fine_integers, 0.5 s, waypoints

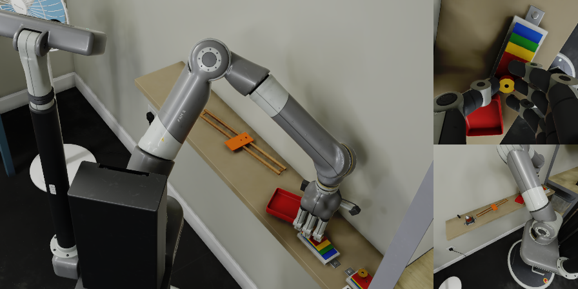R 171 -474 935, 1 0 -100, -91 41 -1, 20, tips 0 -21 175, 30 12 176, 0 22 178, -30 12 176. Base. Camera -863 -268 2268, 69 6 -72, 17 -98 8
17091,-47389,93476,-17108,26310,-81,1977,0,-2101,17491,3034,1209,17598,0,2206,17843,-3035,1177,17587,0,0,0

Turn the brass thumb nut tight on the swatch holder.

17046,-47184,93468,-992,31347,-28,461,0,-996,17190,3034,1238,17604,0,1112,17545,-3034,1250,17601,-7,0,-4
